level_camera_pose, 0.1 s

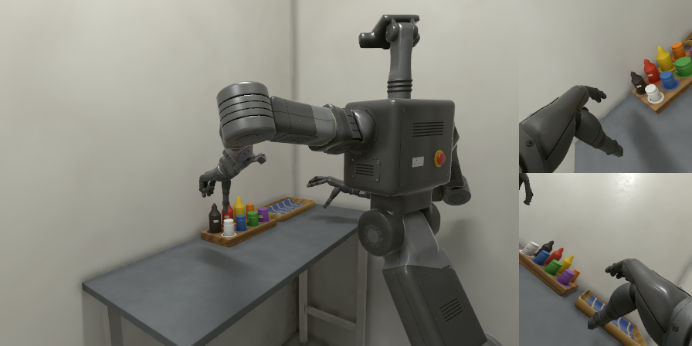R 243 313 1334, -76 61 24, -58 -79 18, 96, tips 15 -10 124, 21 103 125, 4 104 125, -12 105 122, -28 102 104. L -147 242 987, -18 96 21, 62 28 -73, 96, tips 15 10 123, 24 -104 124, 6 -105 125, -10 -40 66, -22 -39 59. Base. Camera 448, 0 16 99, 100 3 0
R561578583424561524442421518096t500500500i500500500m500500500r500500500l500500500 L463560497482596521562528427096t500500500i500500500m500500500r500500500l500500500 B500500500

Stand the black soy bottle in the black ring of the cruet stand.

R561578583425561525442421518096t500499499i500502499m500502500r500501500l500502499 L464561491480595523562530427096t500501500i499499500m500499500
